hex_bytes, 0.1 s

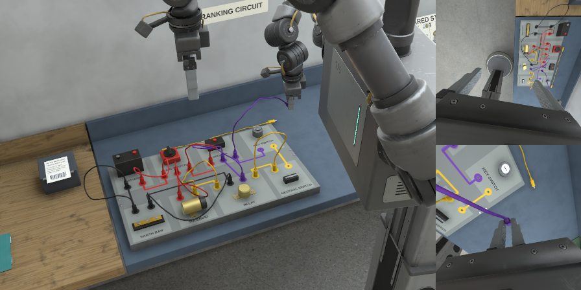R 195 947 1377, 3 98 19, -4 -19 98, 13. L -87 545 904, 0 100 0, -12 0 99, 110. Base. Camera 1135, -3 63 78, 100 5 0

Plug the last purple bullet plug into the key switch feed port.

8627D18088288A281AFF0800800800800800800000800800800
